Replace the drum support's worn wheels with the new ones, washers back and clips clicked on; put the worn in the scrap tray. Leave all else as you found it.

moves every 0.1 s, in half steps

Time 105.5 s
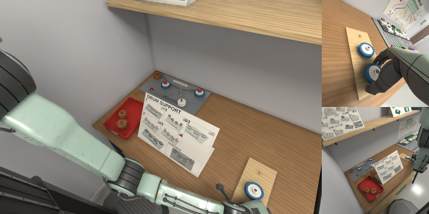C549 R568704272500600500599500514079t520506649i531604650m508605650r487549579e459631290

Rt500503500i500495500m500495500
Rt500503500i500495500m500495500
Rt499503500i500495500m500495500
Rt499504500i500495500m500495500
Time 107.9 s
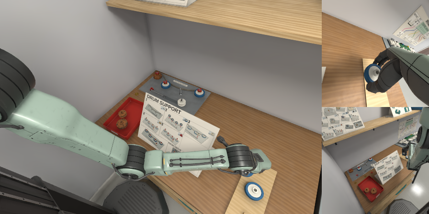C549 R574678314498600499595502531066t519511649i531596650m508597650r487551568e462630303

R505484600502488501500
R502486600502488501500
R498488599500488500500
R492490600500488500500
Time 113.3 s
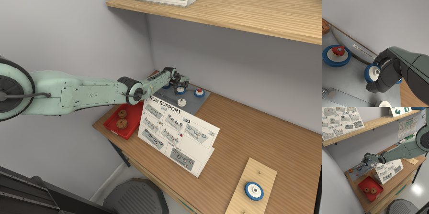C549 R516700460500600500567500574066t519511649i531597650m508598650r487551568e457608369

R498514499
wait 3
Rt501508500i500496500m500495500
Rt500499500i500499500m500499500
Ri500501500m500501500
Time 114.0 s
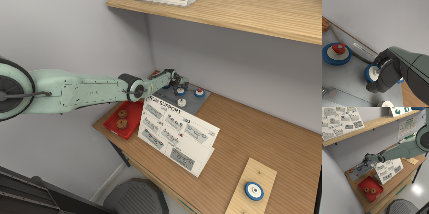C549 R516702460500600500567500574067t519511649i531597650m508598651r487551568e458606370

Rt500499500
Ri500501500m500501500
Rt500499500
Rt500495500i500505500m500505500r500500501
Rt500492500i499511500m500510499r500498505
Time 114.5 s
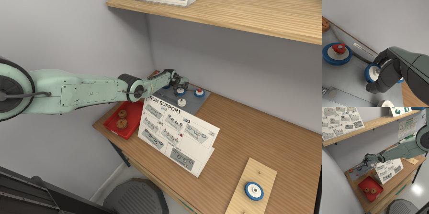C549 R516702460500600500567500574073t519508649i531601650m508602651r487551568e458606370

Rm500510499r500499506
Rt500497500i500505500m500505500r500499507
Rr500499506
Rm500499500r500498505
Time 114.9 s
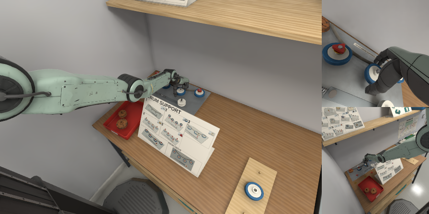C549 R516702460500600500567500574089t519502649i531610650m508611650r487549576e458606370

Rr500499503
hold
R500492500r500500501
R500480500
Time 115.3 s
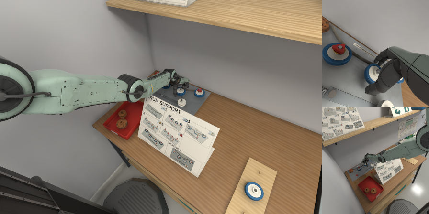C549 R516702460500600500567500574088t519502649i531610650m508610650r487548579e457607369

R500466500
R500452500
R498452499
R500462500
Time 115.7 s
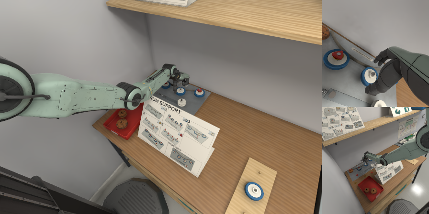C549 R516694460500600500567500574088t519502649i531610650m508610650r487548580e454613364

R500478500
R500492500
hold
hold
